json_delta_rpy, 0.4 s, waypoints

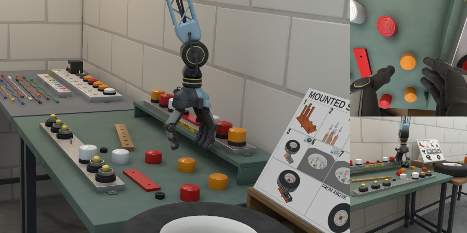R 693 -244 943, -1 0 -100, 97 -25 -1, 70, tips 0 -48 176, 30 45 178, 0 45 178, -30 45 178. Camera -478 -1518 1448, 64 73 -24, 76 -65 5

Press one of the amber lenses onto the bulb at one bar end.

{"arm": {"position": {"x": 0.0, "y": 0.4, "z": -6.8}, "rotation": {"roll": -0.2, "pitch": -0.3, "yaw": 0.0}, "grip": 0.45, "thumb": {"thumb_x": 0.0, "thumb_y": -0.1, "thumb_z": -0.2}, "index": {"index_x": 0.0, "index_y": 0.5, "index_z": -0.1}, "middle": {"middle_x": 0.0, "middle_y": 0.1, "middle_z": -0.1}, "ring": {"ring_x": 0.0, "ring_y": -0.1, "ring_z": 0.1}}}
